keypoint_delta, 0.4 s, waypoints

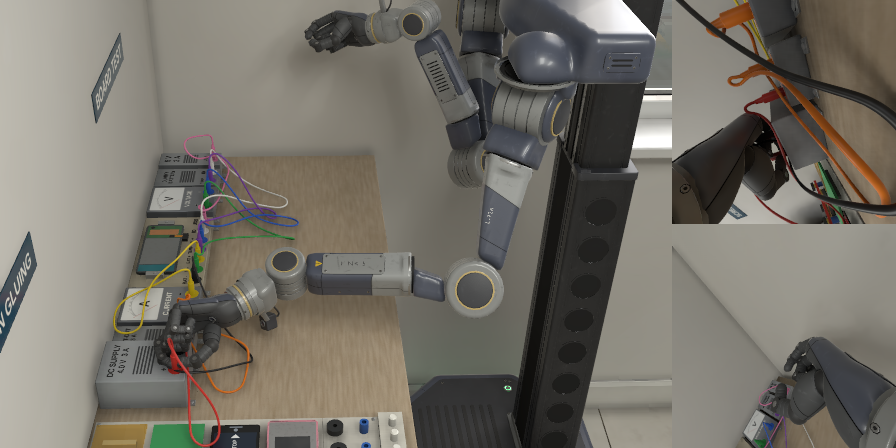R -54 667 1666, -88 42 -22, -24 0 97, 10, tips 18 29 107, 18 65 108, 7 43 74, -10 40 66, -21 39 59. L -242 935 1012, -29 32 -90, 96 6 -29, 0, tips 12 -39 105, 18 -58 109, 7 -45 63, -10 -43 56, -22 -42 51. Base. Camera 999, 0 55 84, 100 -1 0

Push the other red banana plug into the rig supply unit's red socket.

R497500497500500500500500500t500500500i500500500m500500500l500500499 L502520500508504499500504501t509478485i505524481m500501500r500501500l500500500 B500501500
